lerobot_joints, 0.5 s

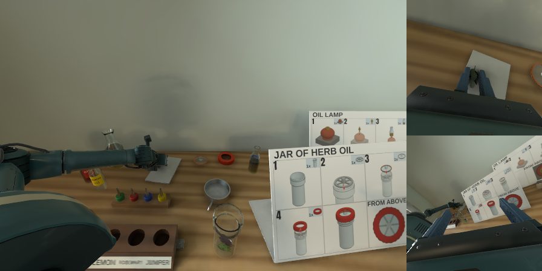R joints -10 44 61 111 -52 88 -19, 326 -410 309, 60 80 -7, 72 -57 -39, 110. L joints 46 80 -68 103 -148 50 76, 499 510 24, 61 34 -71, 48 -88 0, 21. Torso joints 347. Base. Head 30 30. Camera 108 45 500, 75 43 -50, 50 -87 0
{"right_j1.pos": -9.9, "right_j2.pos": 44.1, "right_j3.pos": 61.1, "right_j4.pos": 111.0, "right_j5.pos": -52.5, "right_j6.pos": 88.3, "right_j7.pos": -19.5, "right_grip.pos": 100, "left_j1.pos": 45.6, "left_j2.pos": 80.3, "left_j3.pos": -68.0, "left_j4.pos": 102.7, "left_j5.pos": -148.3, "left_j6.pos": 49.8, "left_j7.pos": 76.3, "left_grip.pos": 19, "t1.pos": 346.7, "forward.pos": 0.0, "left.pos": 0.0, "turn_left.pos": 0.0, "pan.pos": 30.0, "tilt.pos": 29.9}

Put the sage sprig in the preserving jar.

{"right_j1.pos": -9.9, "right_j2.pos": 44.1, "right_j3.pos": 61.1, "right_j4.pos": 110.9, "right_j5.pos": -52.4, "right_j6.pos": 88.3, "right_j7.pos": -19.5, "right_grip.pos": 100, "left_j1.pos": 47.3, "left_j2.pos": 83.1, "left_j3.pos": -66.3, "left_j4.pos": 106.9, "left_j5.pos": -144.7, "left_j6.pos": 52.2, "left_j7.pos": 73.5, "left_grip.pos": 16, "t1.pos": 346.7, "forward.pos": 0.0, "left.pos": 0.0, "turn_left.pos": 0.0, "pan.pos": 30.0, "tilt.pos": 29.9}
